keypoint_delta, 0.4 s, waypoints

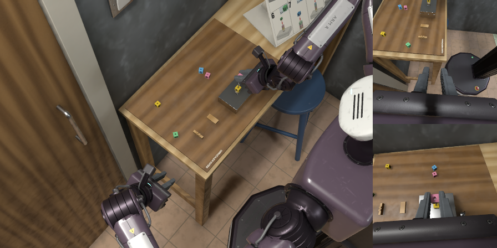R 150 1209 726, -52 73 45, 65 0 76, 16. L -79 1191 378, 46 70 54, 76 0 -65, 22. Base. Camera 1361, -2 91 42, 100 2 0

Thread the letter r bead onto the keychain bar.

R501529500502500503496500496 L500500500500500500500500500 B500500500
